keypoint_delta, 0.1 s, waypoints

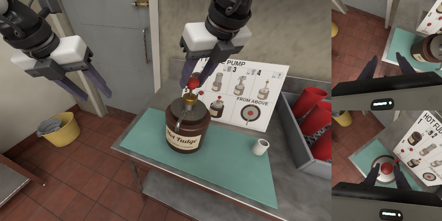R 81 197 352, -14 90 40, 95 0 32, 50. L -213 227 326, 11 92 37, 99 -14 4, 66. Base. Camera 487, 0 67 75, 100 0 0

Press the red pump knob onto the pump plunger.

R500500499482500494519500506 L500500500 B500500500
